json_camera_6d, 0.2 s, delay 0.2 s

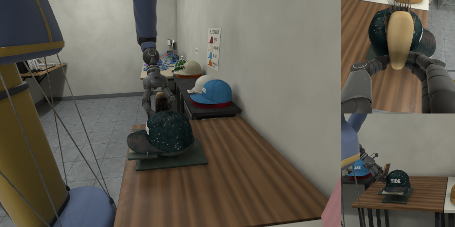R -45 -7 767, 17 96 -22, -98 13 -18, 31, tips 0 -27 176, 15 26 177, -15 27 177. Base. Camera 469, -3 -90 -42
{"arm": {"position": [-0.045, -0.007, 0.767], "rotation": [0.144, -0.247, -0.958, -0.975, 0.130, -0.180], "gripper": 0.031, "thumb": [0.000, -0.027, 0.176], "index": [0.015, 0.026, 0.177], "middle": [-0.015, 0.027, 0.177]}, "base": [0.000, 0.000, 0.000]}

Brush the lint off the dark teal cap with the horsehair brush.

{"arm": {"position": [-0.088, 0.004, 0.732], "rotation": [0.504, -0.346, -0.791, -0.733, 0.313, -0.604], "gripper": 0.017, "thumb": [0.000, 0.002, 0.163], "index": [0.015, 0.004, 0.170], "middle": [-0.015, 0.005, 0.169]}, "base": [0.000, 0.000, 0.001]}
